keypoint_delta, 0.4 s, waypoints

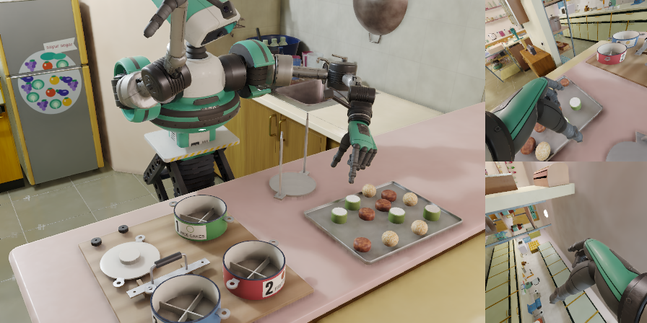R -113 98 689, -31 40 -86, 44 -74 -51, 72, tips 15 -12 123, 15 105 124, 6 43 74, -10 40 66, -22 39 60. L 260 584 1097, -36 91 -18, -21 11 97, 72, tips 15 12 123, 15 -105 124, 6 -43 74, -10 -40 66, -22 -39 60. Base. Camera 701, 0 45 89, 100 1 0

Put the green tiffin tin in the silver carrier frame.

R388537451593561542562575520t500500500i500500500m500500500r500500501l500500500 L500500500499501504501500496t500500500i500500500m500500500r500500500l500500500 B500500500
